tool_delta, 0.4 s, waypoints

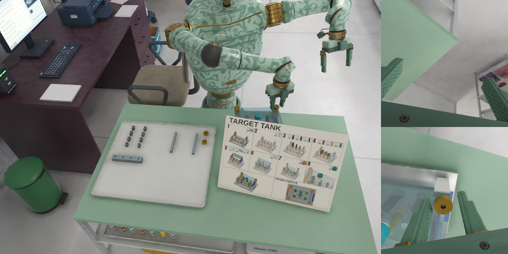R 313 943 986, 0 100 0, 95 0 32, 36. L 574 825 1088, 10 92 -37, 96 0 28, 110. Base. Camera 1056, -6 73 68, 100 8 0

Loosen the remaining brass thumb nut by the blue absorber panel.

R500500500499500553500 L500500500 B500500500
